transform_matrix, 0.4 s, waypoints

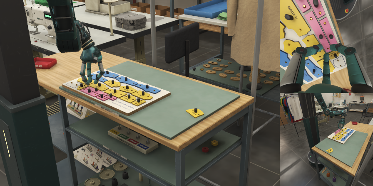R 329 272 72, -14 -2 -99, -62 78 7, 24, tips 0 -21 153, 17 10 152, -18 10 153. Base. Camera -479 -1097 725, 56 71 -42, 77 -64 -5
matrix: -0.773 -0.620 -0.137 0.329 -0.624 0.781 -0.015 0.272 0.116 0.074 -0.990 0.072; gripper: 0.024; thumb: 0.000 -0.021 0.153; index: 0.017 0.010 0.152; middle: -0.018 0.010 0.153
base: 0.000 0.000 0.000

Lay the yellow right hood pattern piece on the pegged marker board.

matrix: -0.806 -0.586 -0.082 0.387 -0.589 0.808 0.018 0.121 0.056 0.063 -0.996 0.072; index: 0.017 0.010 0.153; middle: -0.017 0.010 0.153
